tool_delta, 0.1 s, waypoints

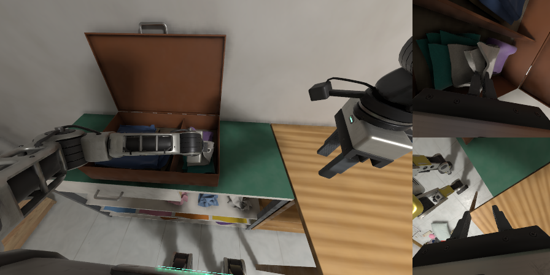R 256 252 160, 0 100 0, 44 0 90, 49. L -35 470 360, 4 83 56, 7 -56 83, 7. Base. Head 5 48. Camera 567, 0 74 67, 100 0 0

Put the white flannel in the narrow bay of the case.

R499500499500500501500 L500496500504501499498 B500500500
